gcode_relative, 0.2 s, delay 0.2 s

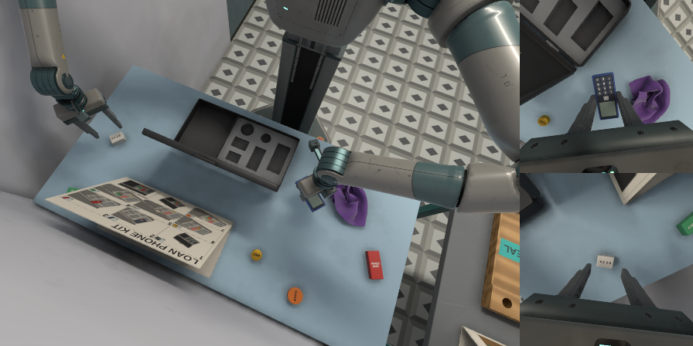R 521 -543 75, 0 1 -100, 79 -61 0, 72. L 459 189 102, 0 1 -100, -78 63 1, 47. Base. Camera 715 96 903, -30 -10 -95, -39 92 3

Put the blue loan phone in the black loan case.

T2 G91 G1 X-17.5 Y-24.0 Z-1.2 A0.2 B0.1 C-8.4 S37.1
